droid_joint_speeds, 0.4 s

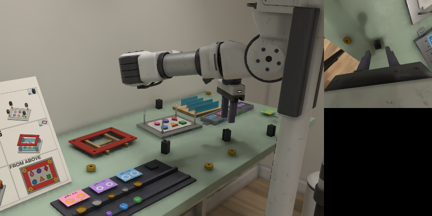R joints -18 78 94 128 102 94 10, 497 -274 89, 1 0 -100, 86 -50 1, 42. Torso joints 688. Base. Camera -99 740 499, 63 -71 -32, -74 -67 3

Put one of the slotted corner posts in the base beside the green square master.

[0.00, -0.02, 0.05, 0.00, 0.05, -0.03, 0.01, 0.61, 0.000, 0.000, 0.000, 0.000]
